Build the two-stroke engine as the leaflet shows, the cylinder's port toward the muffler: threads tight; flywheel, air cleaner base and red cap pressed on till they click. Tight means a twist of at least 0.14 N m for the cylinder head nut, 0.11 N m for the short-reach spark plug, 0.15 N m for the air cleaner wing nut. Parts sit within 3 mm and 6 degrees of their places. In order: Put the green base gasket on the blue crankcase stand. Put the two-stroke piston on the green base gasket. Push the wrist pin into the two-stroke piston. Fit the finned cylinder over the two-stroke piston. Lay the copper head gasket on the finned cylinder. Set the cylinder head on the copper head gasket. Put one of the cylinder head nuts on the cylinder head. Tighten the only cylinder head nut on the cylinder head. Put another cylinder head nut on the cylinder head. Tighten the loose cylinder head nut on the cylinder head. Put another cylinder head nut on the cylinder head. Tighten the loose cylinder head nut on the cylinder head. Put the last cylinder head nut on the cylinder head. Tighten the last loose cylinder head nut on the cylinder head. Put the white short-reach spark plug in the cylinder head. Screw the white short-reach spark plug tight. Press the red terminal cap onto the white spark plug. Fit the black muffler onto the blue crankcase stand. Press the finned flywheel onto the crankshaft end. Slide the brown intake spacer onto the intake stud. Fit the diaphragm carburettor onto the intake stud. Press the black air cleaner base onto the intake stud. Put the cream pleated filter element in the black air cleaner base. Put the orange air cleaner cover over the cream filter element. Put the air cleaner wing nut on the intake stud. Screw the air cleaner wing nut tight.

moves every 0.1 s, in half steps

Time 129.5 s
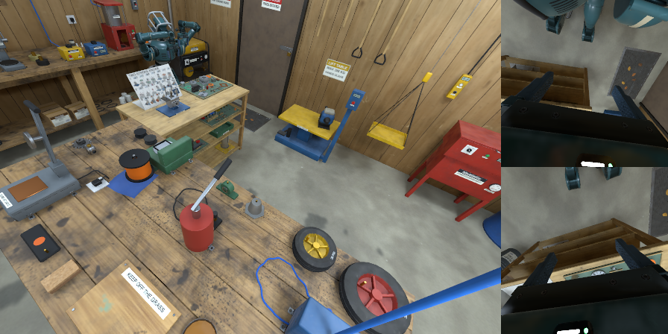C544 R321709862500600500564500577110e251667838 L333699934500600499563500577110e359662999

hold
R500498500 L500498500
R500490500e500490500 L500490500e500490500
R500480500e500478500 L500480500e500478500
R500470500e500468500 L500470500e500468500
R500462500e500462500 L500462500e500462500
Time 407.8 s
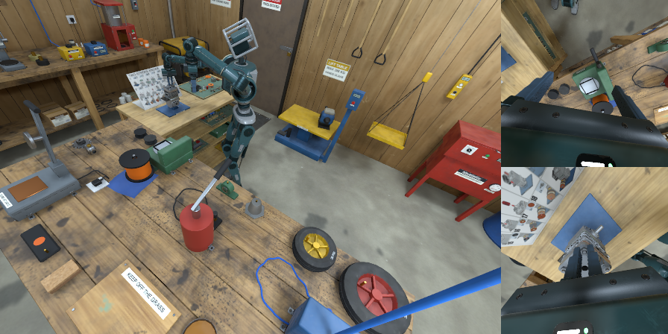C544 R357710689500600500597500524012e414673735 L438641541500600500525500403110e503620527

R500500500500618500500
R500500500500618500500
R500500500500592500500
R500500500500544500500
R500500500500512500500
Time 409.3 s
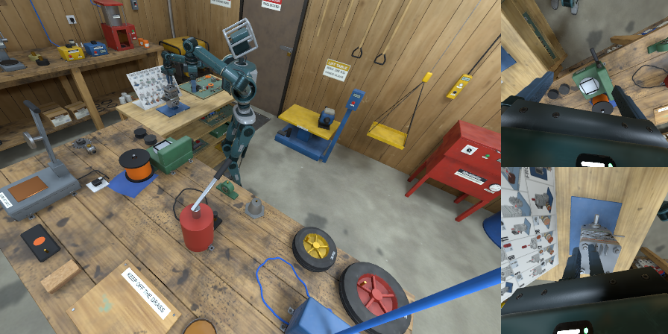C544 R356707689499600500599501484017e413671735 L437641541500600500525500403110e503620527

R506500502501382498500
R506498502501382498500
R500500500500382500500
R498502499500382500500
R500500500500382500500
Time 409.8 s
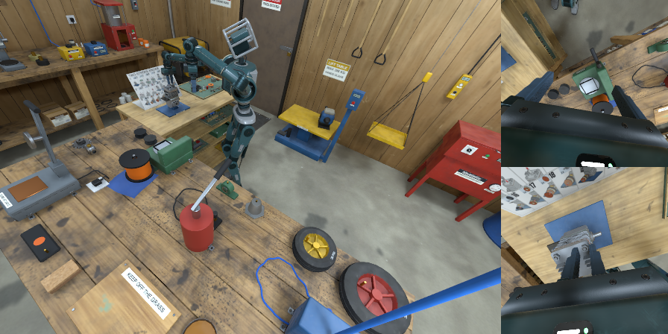C544 R357707689500600500560500580019e413668736 L438641541500600500525500403110e503620527

R500498500499382502500
R500500500499384502500
R500500500502384501500
R499500502502382501500
R500500500500382500500
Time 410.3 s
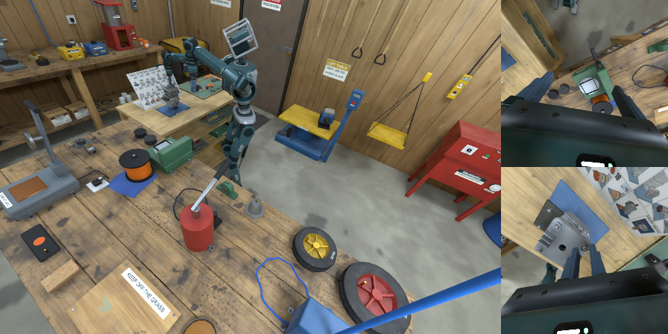C544 R357707689500600500457500590019e414666737 L438641541500600500525500403110e503620527

R500500500500382500500
R500500500500382500500
R500500500500382500500
R500500500500382500500
R500500500500382500500
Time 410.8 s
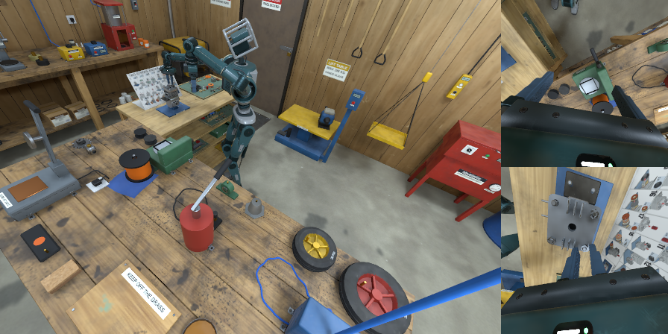C544 R357707689500600500400500503019e414665737 L438641541500600500525500403110e503620527

R500500500500384500500
R500500500500382500500
R500500500500382500500
R500500500500382500500
R500500500500382500500
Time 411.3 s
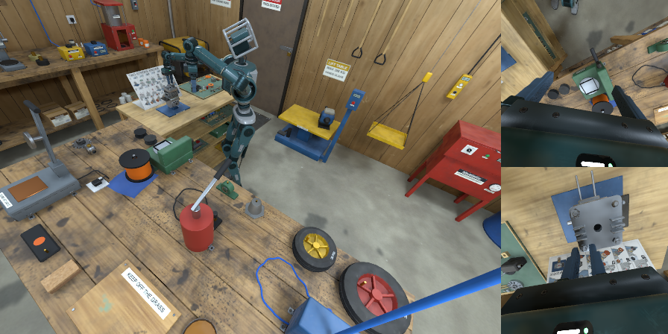C544 R357707689500600500451500413019e414664737 L438641541500600500525500403110e503620527

R500508500500408500500
R500520500500456500500
R500522500500488500500
hold
hold
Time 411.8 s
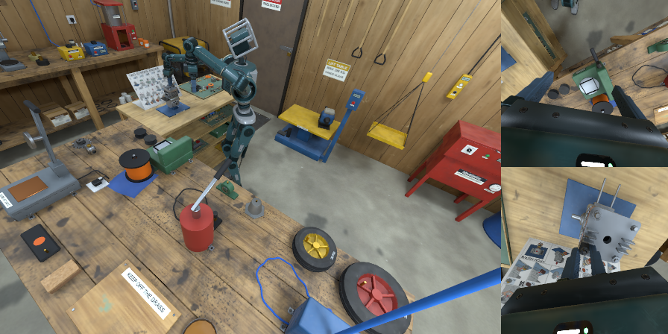C544 R357710689500600500491500400019e414665738 L438641541500600500525500403110e503620527

hold
hold
R500500500500500500481
hold
hold
hold
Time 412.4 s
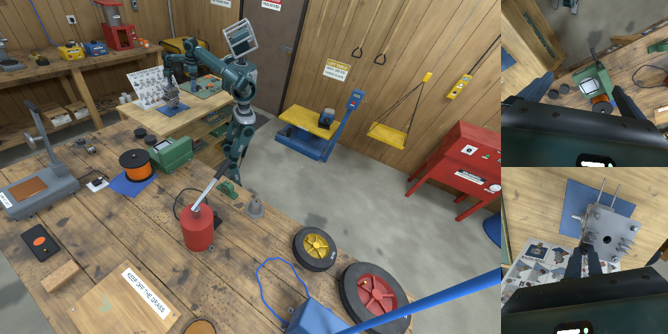C544 R357710689500600500491500400012e414665738 L438641541500600500525500403110e503620527

R500500500500508500500
R500500500500550500500
R500500500500594500500
R500500500500614500500
R500500500500616500500
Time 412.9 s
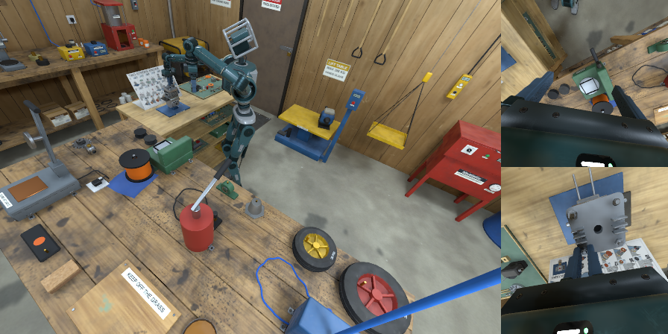C544 R357710689500600500430500428012e414666738 L438641541500600500525500403110e503620527

R500500500500616500500
R500500500500618500500
R500500500500618500500
R500500500500618500500
R500500500500618500500
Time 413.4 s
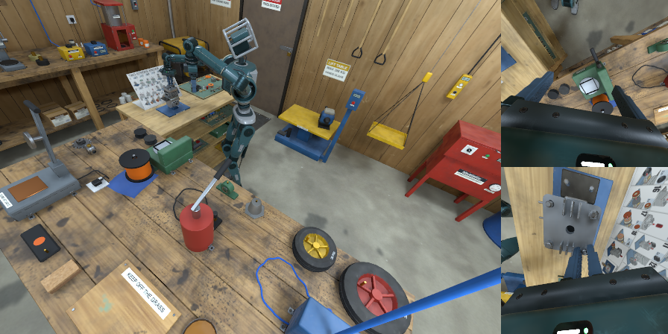C544 R357710689500600500404500528012e414667737 L438641541500600500525500403110e503620527

R500500500500616500500
R500500500500618500500
R500500500498618499500
R500500500498618499500
R500500500500618500500
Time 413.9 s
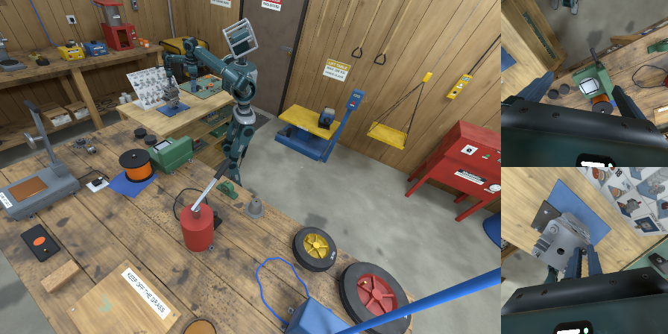C544 R357711689500600500481500598012e414669737 L438641541500600500525500403110e503620527

R498500499500618500500
R498500499500618500500
R500500500500618500500
R500500500500618500500
R500500500500616500500
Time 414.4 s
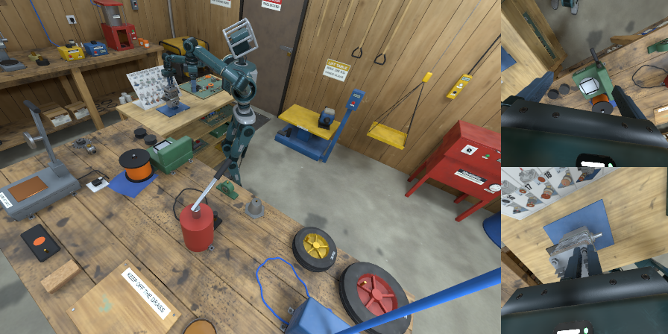C544 R357711689500600500578500562012e414670736 L438641541500600500525500403110e503620527

R500500500500616500500e500500500
R500500500500618500500
R500500500500618500500
R500500500500618500500
R500500500499610502500
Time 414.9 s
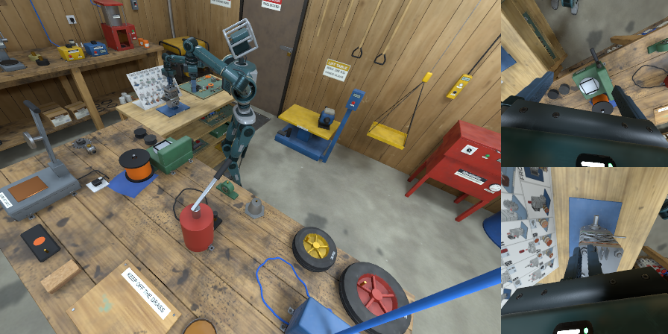C544 R357711689500600500592500460012e414671736 L438641541500600500525500403110e503620527

R500500500499570502500
R500500500500526500500
hold
hold
R500500500500500500510
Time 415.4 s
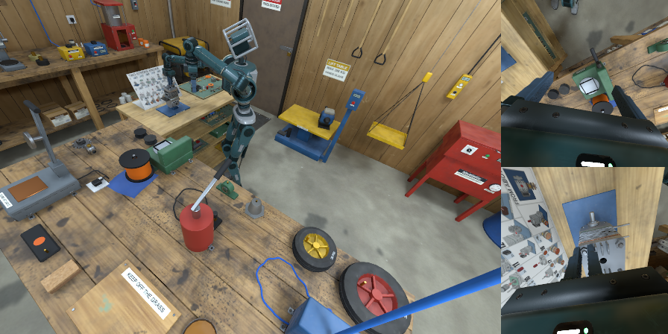C544 R357711689500600500581500442012e414672736 L438641541500600500525500403110e503620527

R500500500500500500504
R500498500
R500486500
R500476500500492500500
R500482500500454500500
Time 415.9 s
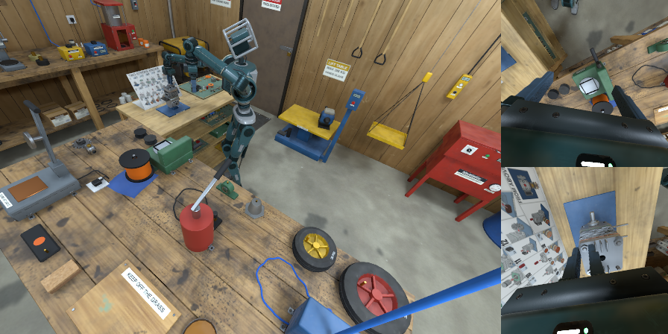C544 R357707689500600500585500447016e413671736 L438641541500600500525500403110e503620527

R500494500500412500503
R500500500500392500500
R504500501500388500500
R506500502500386500500
R504500501502386501500
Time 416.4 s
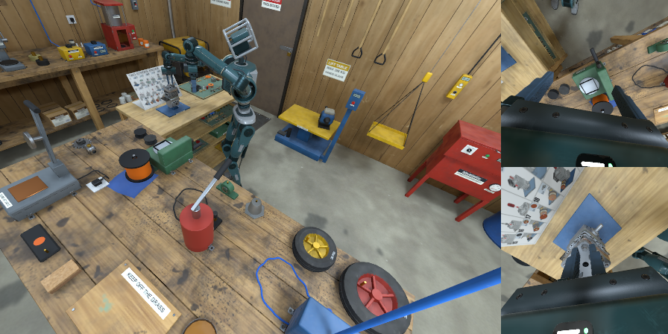C544 R357707689499600500591501542019e414669736 L438641541500600500525500403110e503620527

R500500500502386501500
R500500500500386500500
R500500500500388500500
R500502500500396500500
R500512500500434500500
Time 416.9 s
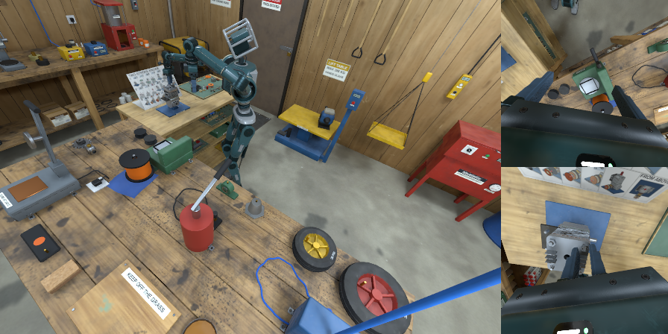C544 R357707689500600500515500599019e414667737 L438641541500600500525500403110e503620527

R500524500500474500500
R499520502
hold
R500500500
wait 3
R500500500500500500481
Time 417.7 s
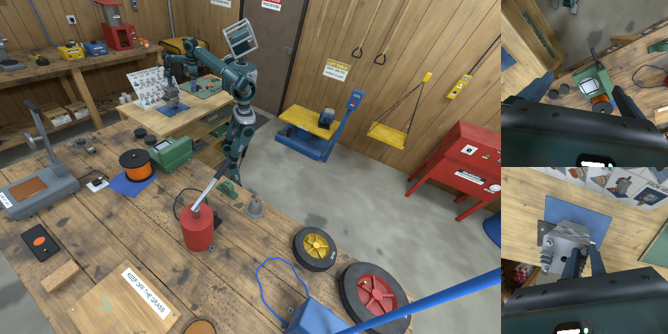C544 R357711689500600500510500600019e414669737 L438641541500600500525500403110e503620527

hold
hold
hold
R500500500500518500500
R500500500500546500500
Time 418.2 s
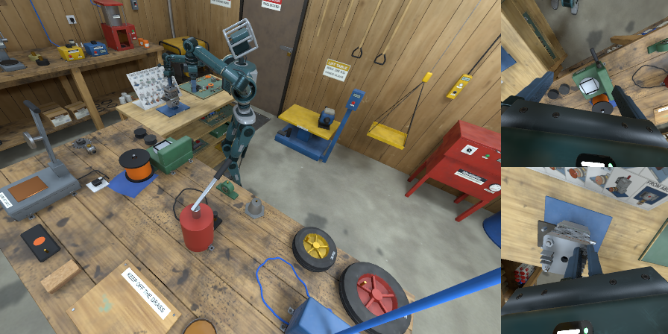C544 R357711689500600500514500599012e414669737 L438641541500600500525500403110e503620527

R500500500500568500500
R500500500500578500500
R500500500500566500500
R500500500500542500500
R500500500500496500500
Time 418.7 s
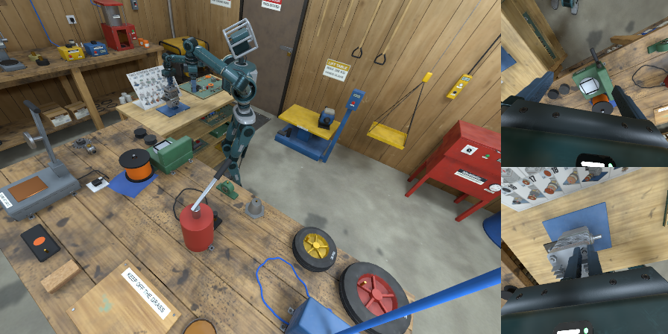C544 R357711689500600500564500577012e414670737 L438641541500600500525500403110e503620527

hold
hold
hold
hold
R500500500500522500500
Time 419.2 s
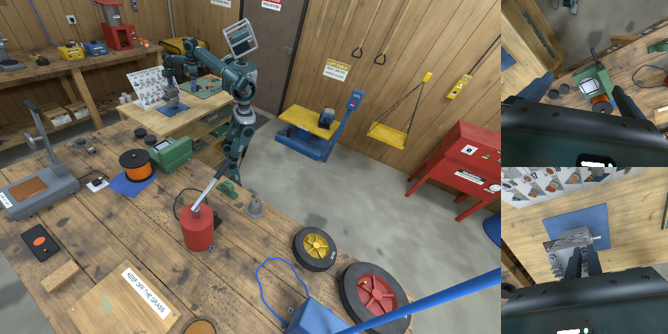C544 R357711689500600500560500580012e414670737 L438641541500600500525500403110e503620527

R500500500500544500500
R500500500500552500500
R500500500500546500500
R500500500500532500500
R500500500500518500500
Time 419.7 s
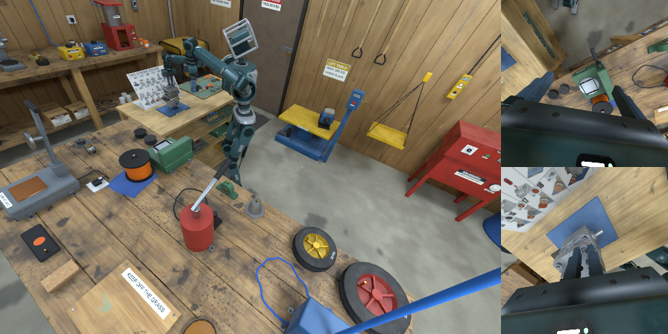C544 R357711689500600500584500554013e414670736 L438641541500600500525500403110e503620527

R500500500500510500500
R500500500500508500500
R500500500500508500500
R500500500500508500500
R500500500500506500500
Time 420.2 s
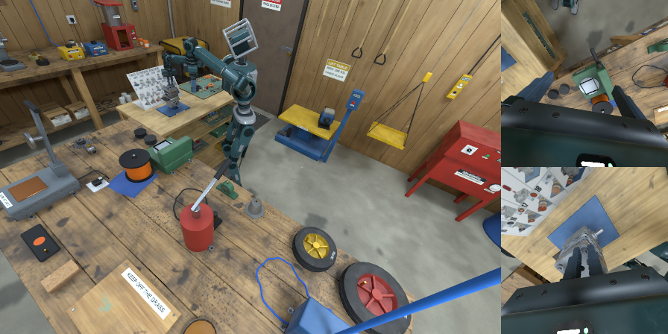C544 R357711689500600500587500549013e414670736 L438641541500600500525500403110e503620527

hold
hold
R499500502500502500510
R499500502500502500505
hold
hold
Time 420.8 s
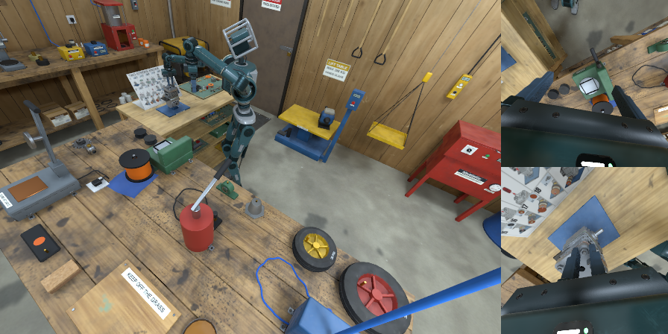C544 R357711690500600500588500548018e414670736 L438641541500600500525500403110e503620527

hold
hold
R501476498
R502456501
R509456511500494500500
R518474529500484500500e513480531
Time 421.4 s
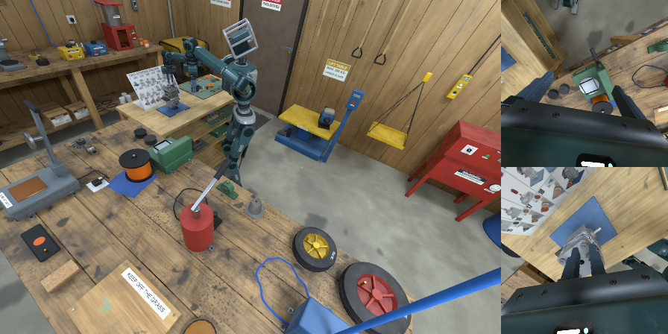C544 R358704690500600500587500550018e414668737 L438641541500600500525500403110e503620527

R530496558500470500500e533484563
R542514580500456500507
R548528595498442499500
R549534597499430497500
R546536594501424498500
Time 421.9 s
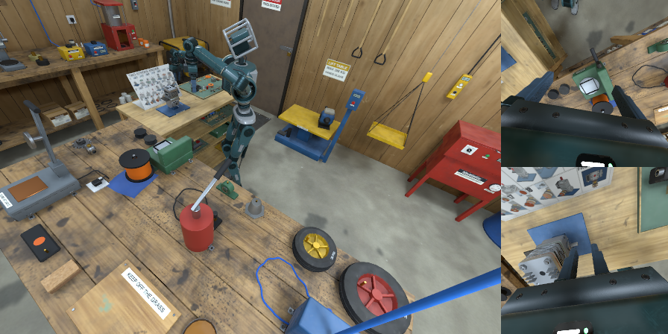C544 R369708711500600500557500582025e427667757 L438641541500600500525500403110e503620527

R541534588500420500500
R538532585500420500500
R537532581500420500500
R534530578500422500500
R533528575500422500500
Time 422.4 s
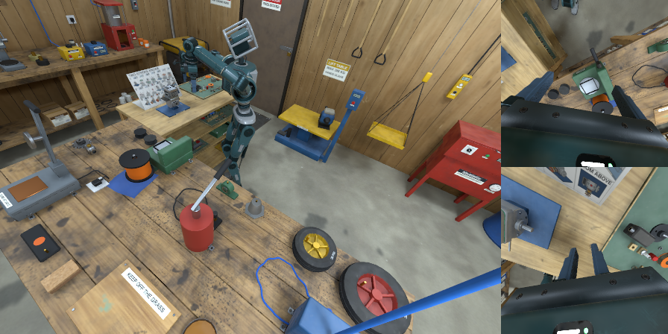C544 R379716734500600500487500599025e445665771 L438641541500600500525500403110e503620527

R533528573500420500500
R533530573502420501500
R532530573502420501500
R532528573500420500500
R533528573500422500500
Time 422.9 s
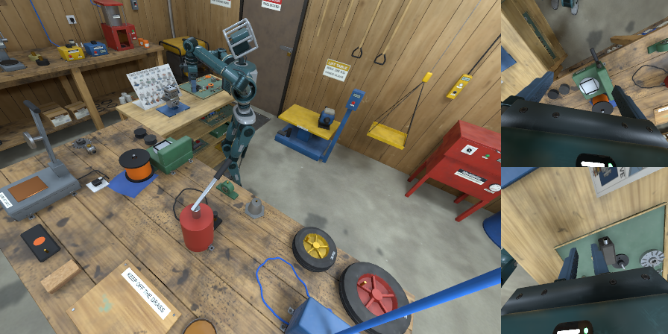C544 R388724754500600500423500564025e459661778 L438641541500600500525500403110e503620527

R535528576499422502500
R537530577500420500500
R536530578500420500500
R539532582500420500500
R541534588499420502500e534488506
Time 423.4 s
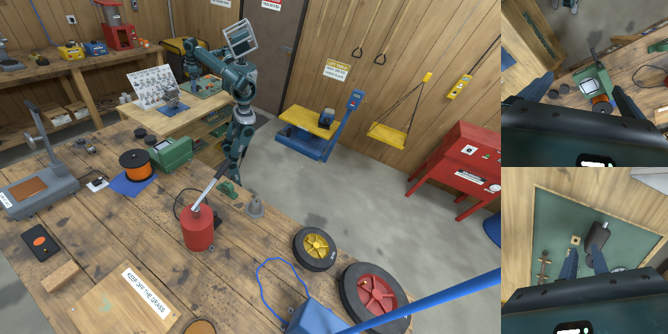C544 R398732775500600500400500496025e470655781 L438641541500600500525500403110e503620527

R548538593501422503500e536490505
R552540594502426501500
R551542590502438501500
R545540577500450500500
R534538553500466500500
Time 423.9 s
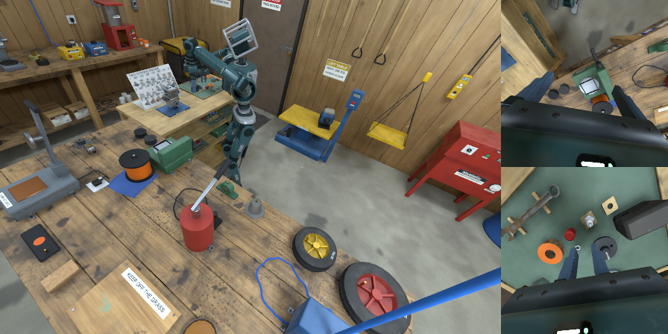C544 R411743799500600500421500439025e476653781 L438641541500600500525500403110e503620527

R522534530502482501500
R508522513502492501500
hold
R500500500
hold
hold
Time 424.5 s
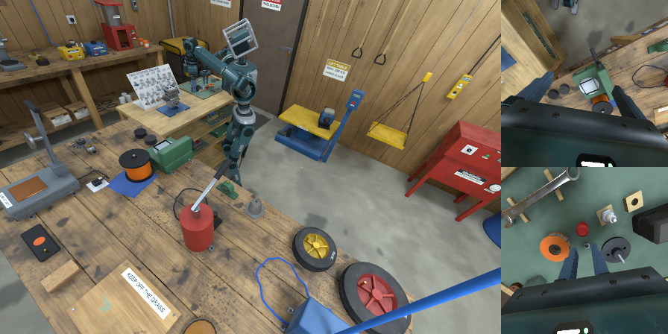C544 R414747803500600500426500433025e475654781 L438641541500600500525500403110e503620527

hold
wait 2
R490506505501496498500
R482514509501492498500
R486526506
R495534503
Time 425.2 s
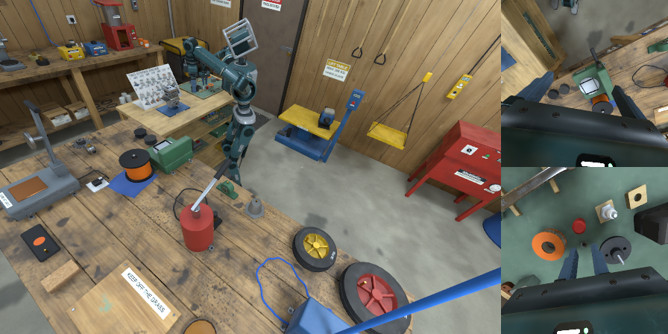C544 R411752804501600500429501430025e471656781 L438641541500600500525500403110e503620527

R499536502
R500536500
R500526500
R500514500
hold
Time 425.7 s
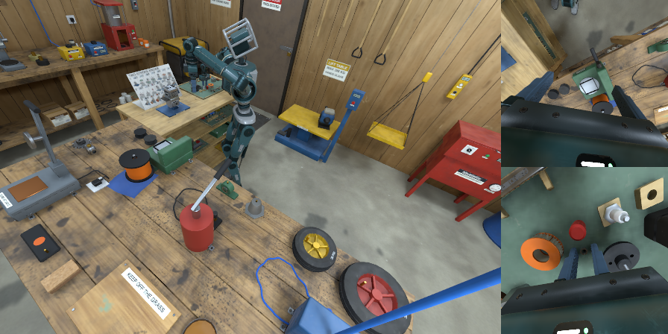C544 R412758804501600500428501430025e467659780 L438641541500600500525500403110e503620527

R500502500
R500500500500500500475
hold
hold
hold
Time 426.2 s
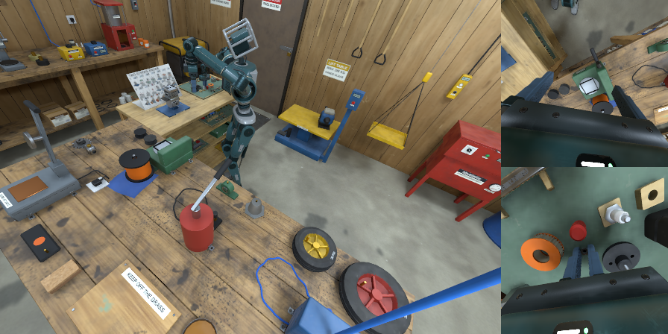C544 R412758804501600500428501430014e467659780 L438641541500600500525500403110e503620527

hold
hold
R500472500
R498444499
R495428494
R490428484498496499500
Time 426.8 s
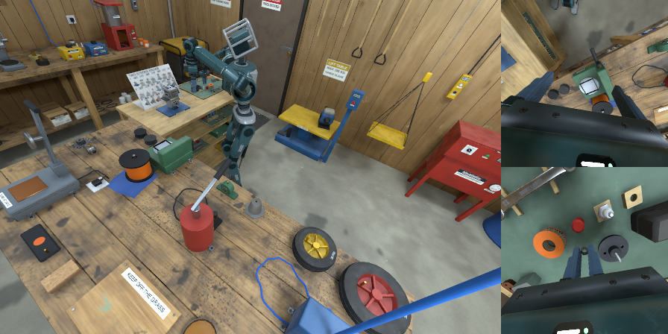C544 R411746803500600501429501430014e472656781 L438641541500600500525500403110e503620527

R473432460498494499500
R456440434500492500500
R449448415500490500500
R449456402500486500500
R451460396500484500500
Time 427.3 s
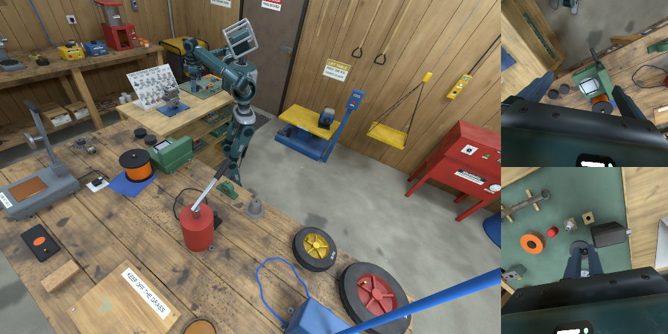C544 R399732783500600501436501423014e472655781 L438641541500600500525500403110e503620527

R454462393499484497500
R457460390498484499500
R459460391500482500500
R463462392500480500500
R465462391498480499500
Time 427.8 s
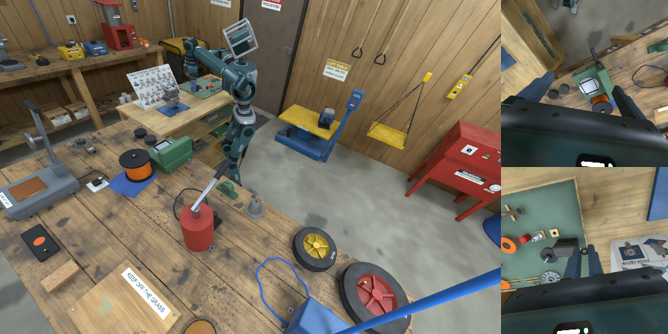C544 R388721754500600500450501414014e460660778 L438641541500600500525500403110e503620527

R466462389498480499500
R466462389500480500500e428518469
R468462389500480500500e426510462
R468462389500480500500
R468464389500480500500
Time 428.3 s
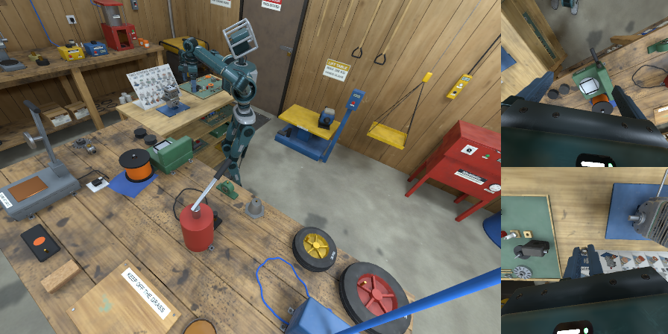C544 R379711723501600500466501406014e441665769 L438641541500600500525500403110e503620527

R466464387500480500500
R466466387500482500500
R466470387500482500500
R465472386499484502500
R463476386499486502500
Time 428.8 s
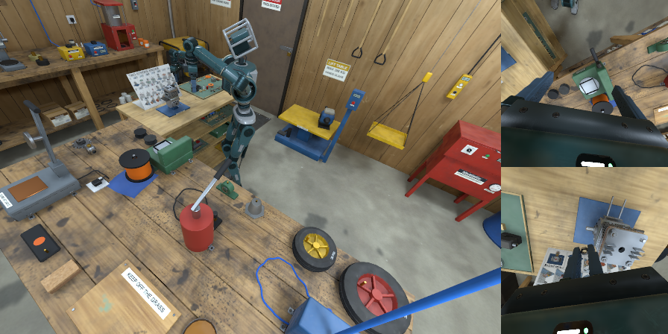C544 R369703693501600500482500402014e420666749 L438641541500600500525500403110e503620527

R461484389500486500500
R462490394500488500500
R463500411499492502500
R469512432499494502500
R479522460
